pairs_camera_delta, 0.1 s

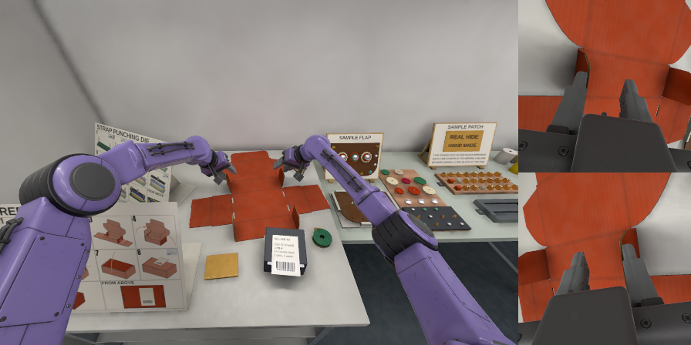R 90 -23 818, -48 29 83, 87 24 43, 39. L -123 2 793, 37 33 87, 88 -44 -20, 39. Base. Head -2 42. Camera 622, 0 -74 -67

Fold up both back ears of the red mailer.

R: position x=-29 y=+20 z=+14 rotation rx=-2.5 ry=-3.0 rz=+2.6 grip=+1 | L: position x=+32 y=+13 z=+20 rotation rx=-0.5 ry=+3.4 rz=-3.0 grip=+1
